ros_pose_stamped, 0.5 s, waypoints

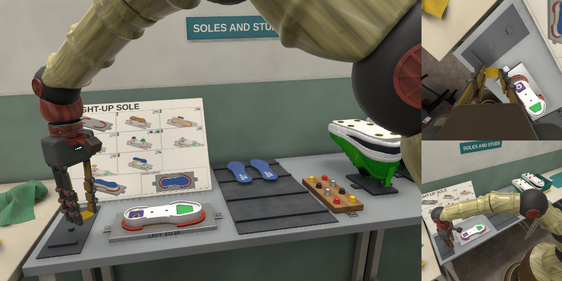R 633 355 878, 0 0 -100, 57 -82 0, 33. Base. Camera 4 331 1202, 86 -42 -30, -45 -89 -4
pose: {position: {x: 0.6326, y: 0.3547, z: 0.8783}, orientation: {x: 0.955, y: 0.297, z: 0.002, w: 0.001}}
gripper: {position: 0.0333}
base: {forward: 0.0000, left: 0.0000, turn_left: 0.000}

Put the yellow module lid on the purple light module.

pose: {position: {x: 0.6288, y: 0.2776, z: 0.8788}, orientation: {x: 1.000, y: -0.008, z: 0.002, w: 0.000}}
gripper: {position: 0.0295}
